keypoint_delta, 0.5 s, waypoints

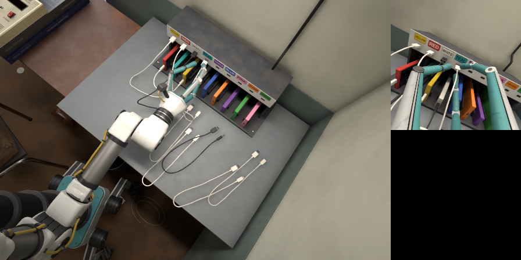R 70 694 444, 51 8 86, 86 8 -51, 24, tips 0 -19 199, 16 10 199, -16 9 200. Base. Camera 841, 8 95 31, 100 -8 0

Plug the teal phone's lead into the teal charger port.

R496502503505501497505494495t500499500i501500501m500500500 B500500500
